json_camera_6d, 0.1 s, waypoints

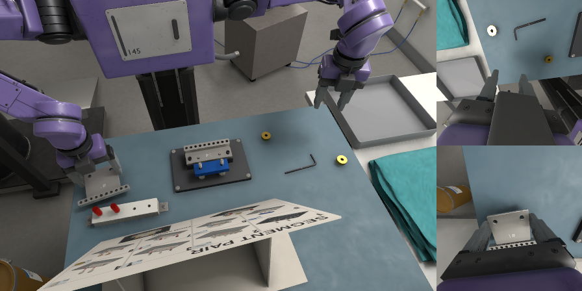R -299 73 691, 2 58 82, 93 -32 20, 82. L 275 -105 677, 2 58 82, -99 -12 11, 46. Base. Camera 1537, -2 -58 -81
{"right": {"position": [-0.299, 0.073, 0.691], "rotation": [-0.371, -0.754, 0.543, 0.928, -0.316, 0.195], "gripper": 0.082}, "left": {"position": [0.275, -0.105, 0.677], "rotation": [-0.160, 0.808, -0.567, -0.987, -0.121, 0.106], "gripper": 0.046}, "base": [0.000, 0.000, 0.000]}

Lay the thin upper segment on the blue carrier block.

{"right": {"position": [-0.258, 0.030, 0.637], "rotation": [-0.898, -0.348, 0.270, 0.440, -0.739, 0.511], "gripper": 0.072}, "left": {"position": [0.275, -0.106, 0.678], "rotation": [-0.160, 0.807, -0.568, -0.987, -0.121, 0.106], "gripper": 0.046}, "base": [0.000, 0.000, 0.000]}
